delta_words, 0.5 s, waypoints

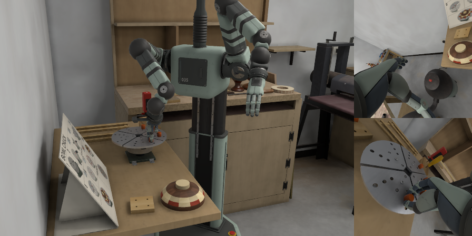R -108 535 1319, -1 100 1, -16 -1 99, 13, tips 13 26 104, 20 51 105, 6 52 105, -8 37 47. L 260 336 1088, 1 100 0, 28 0 96, 81, tips 13 31 88, 18 -110 90, 4 -111 90, -11 -111 88. Base. Camera 654, 0 32 95, 100 -1 0

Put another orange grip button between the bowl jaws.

R right 0 open 3t500498500i500501500m500501500r500500500 L right 0 tipaway 0t500500500i500500500m500501500r500500500 B500500500
